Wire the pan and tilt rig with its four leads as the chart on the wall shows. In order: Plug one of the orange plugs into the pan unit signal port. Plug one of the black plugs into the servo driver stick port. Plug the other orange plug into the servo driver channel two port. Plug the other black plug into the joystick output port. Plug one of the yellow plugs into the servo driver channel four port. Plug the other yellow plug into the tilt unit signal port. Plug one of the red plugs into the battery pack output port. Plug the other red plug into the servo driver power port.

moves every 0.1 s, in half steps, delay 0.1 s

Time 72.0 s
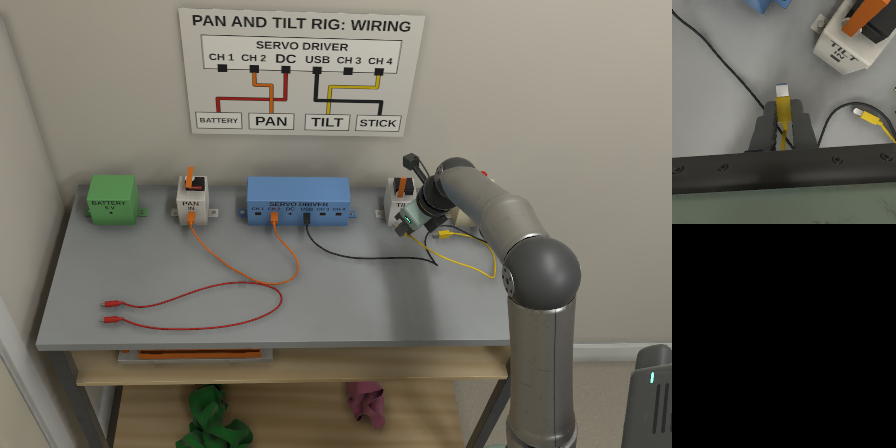C548 R543764488475592529576500565013e573674390

R397514515501558502500e409526495
R405522519503558500500
R419532523503552500500
R435538528501544502500
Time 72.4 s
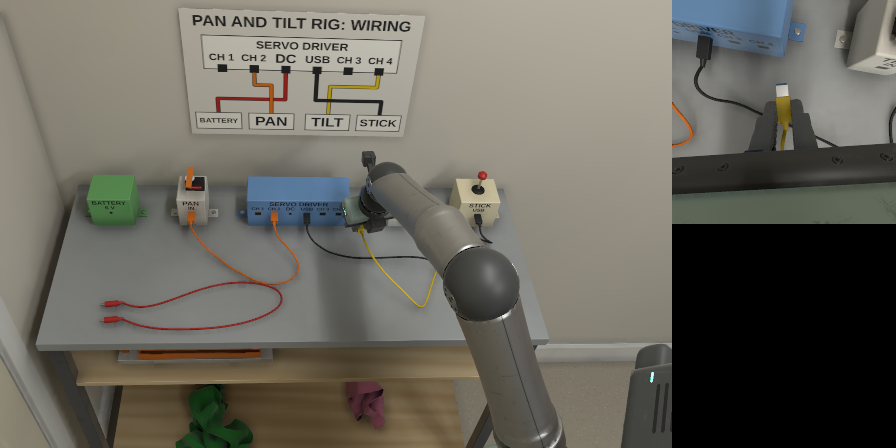C548 R521768492489592538596500527013e554679389

R460536527500530500500
R481530520500516500500
R494516512501508502500
hold
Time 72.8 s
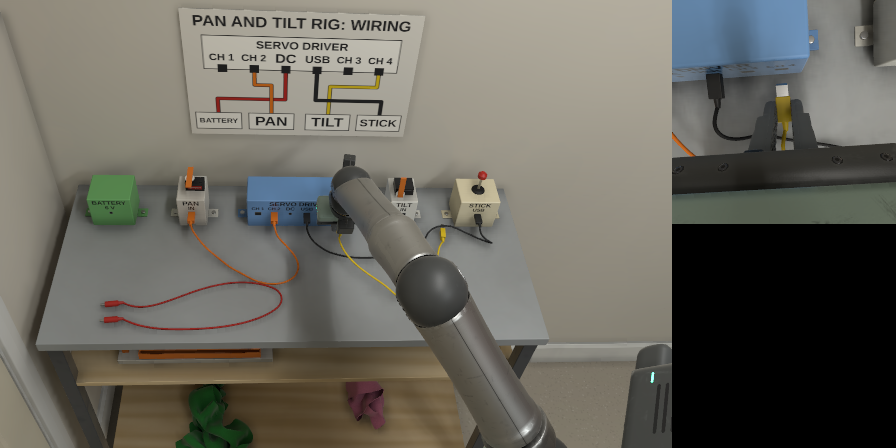C548 R513775497497592540600500507014e539689392

R502500499
hold
R500500503
R500500510
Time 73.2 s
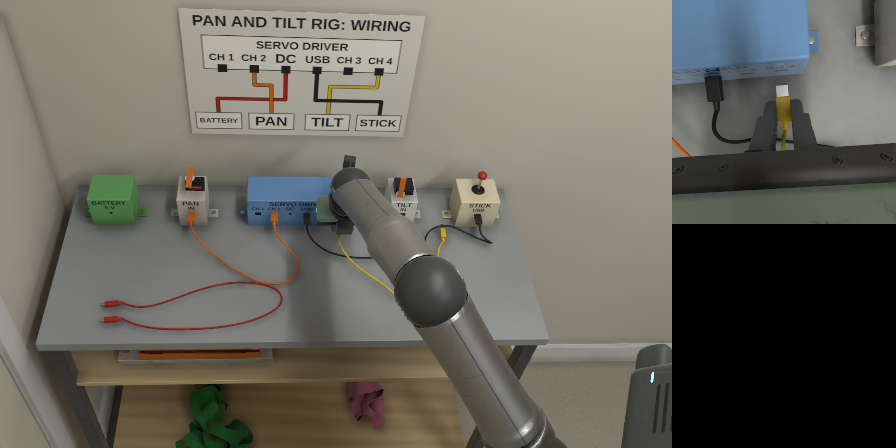C548 R513775497497592540600501506014e539690392

R500500516497500500500
R498500514
R500502513
R499500511
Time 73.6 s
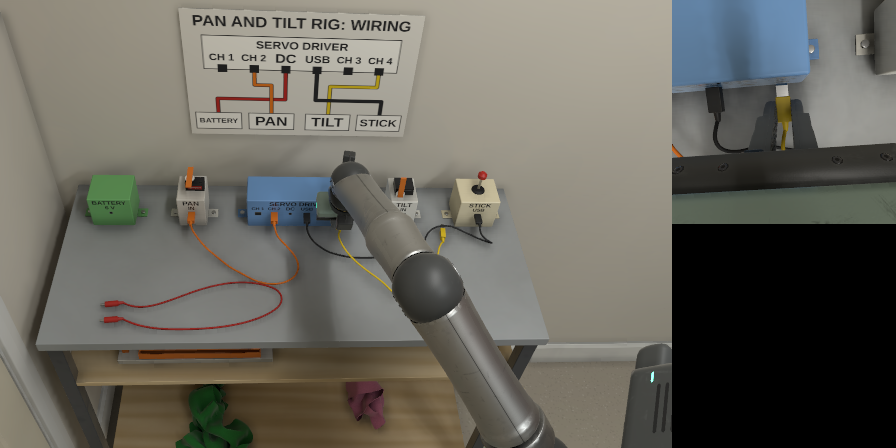C548 R513775500497592539600500506013e539691395

R500500513
R499500518
R499502521
R499504518
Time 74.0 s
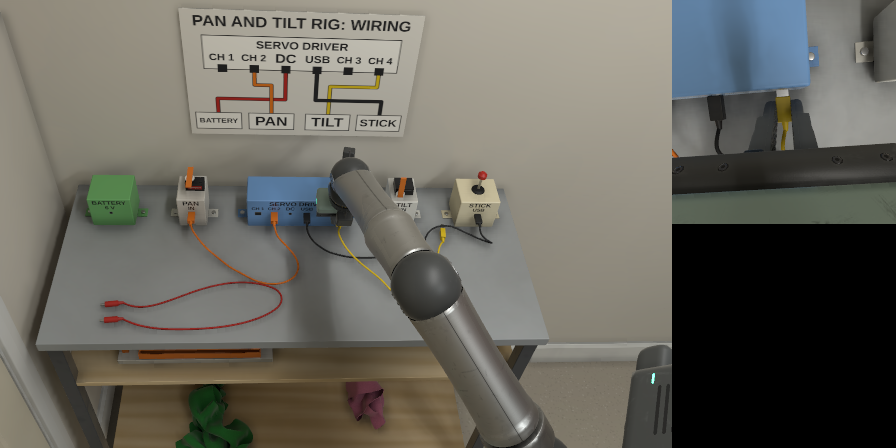C548 R513775503497592538600500506013e538692397

R499504518
R501504517
R501504512503500500500
hold
hold
